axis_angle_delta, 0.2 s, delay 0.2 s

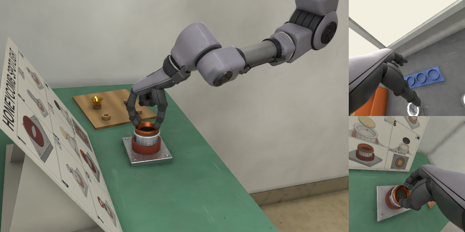R 310 -382 84, 0 0 -100, 61 -79 0, 36, tips 15 22 125, 23 72 126, 5 72 125, -11 40 66, -27 38 59. L 593 425 256, 0 0 -100, -100 0 0, 96, tips 15 12 123, 26 -105 124, 5 -106 125, -16 -106 122, -40 -102 103. Base. Camera 656 225 437, -52 -74 -43, -83 55 6

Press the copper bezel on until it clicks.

right position: 0.0 0.0 -1.0; thumb: 0.0 0.0 0.0; index: 0.0 0.0 -0.1; middle: 0.0 0.0 0.0; ring: 0.0 0.0 0.1; little: 0.0 0.0 -0.1
base: 0.0 0.0 0.0
